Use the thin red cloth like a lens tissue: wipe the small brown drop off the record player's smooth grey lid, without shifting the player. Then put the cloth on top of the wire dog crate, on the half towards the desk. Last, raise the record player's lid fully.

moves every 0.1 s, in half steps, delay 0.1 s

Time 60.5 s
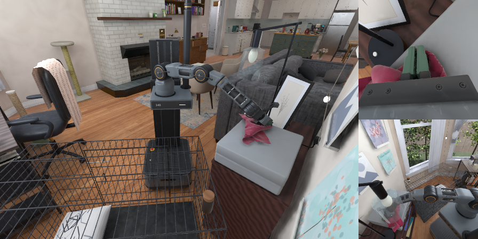C532 R638636458578561514517500401002e539570496

R447504499499508503500
R446504494499508503500
R448504486501510504500
R455504475501512504500
R462502463501514504500
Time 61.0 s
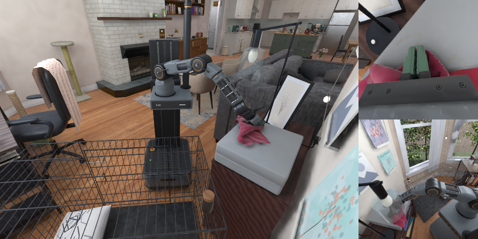C532 R625636456577563507509501400002e534556496

R464504456499514506500
R467504452499516506500
R466504455501516504500
R466504458501516504500
R459502462499516506500
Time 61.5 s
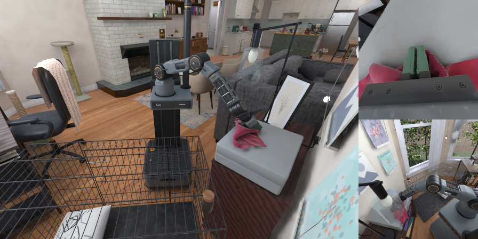C532 R617636445575566497496501400002e530553493

R456502469499516506500
R450502478501514504500
R448502486501512504500
R447500489501512504500
R447500489501514504500
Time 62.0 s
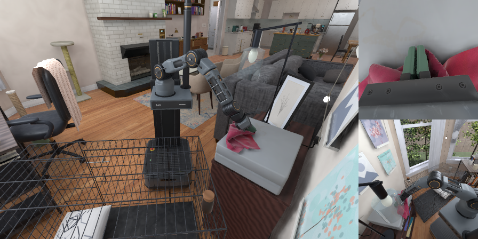C532 R606636439572568489485500401002e526547491

R448500486501514504500
R454500480501512504500
R468502469501512504500
R484504458502510503500
R498504449501510502500
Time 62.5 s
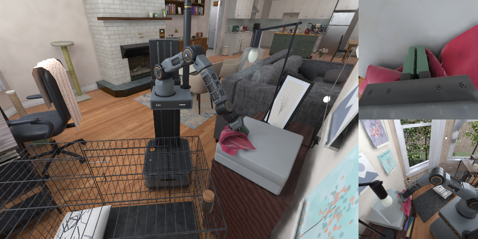C532 R594636434568571481473500404002e521542490

R506504446500508500500
R509504449498508501500
R509506451499506503500
R507506460501506502500
R505506471
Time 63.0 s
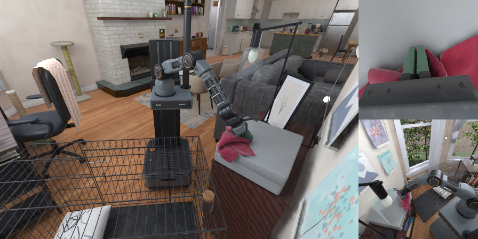C532 R595636421565572477467500406002e521549486

R505506485
hold
R502506499
hold
hold
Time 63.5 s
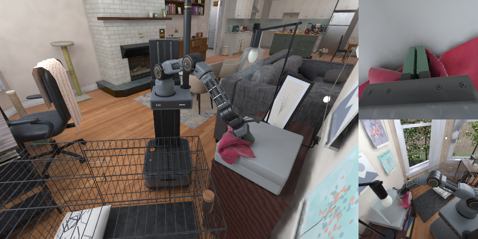C532 R596636418565572476466500406002e521552484

hold
hold
R500494500
R498478501
R496448501
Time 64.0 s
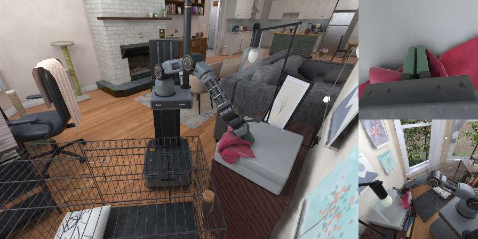C532 R595635418565572476466501406002e521552484

R491418501
R487388499
R482372498
R475362497500502500500
R465362497500504500500
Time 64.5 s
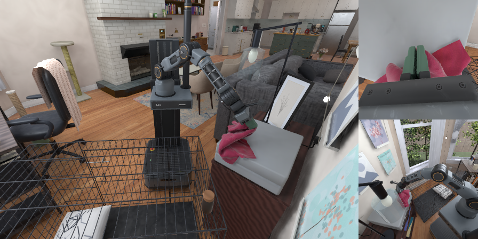C532 R592610417565572476465500406002e516538489

R455364496500508500500
R442372495501510502500
R425380491500514500500
R411390491500516500500
R395404489500520500500
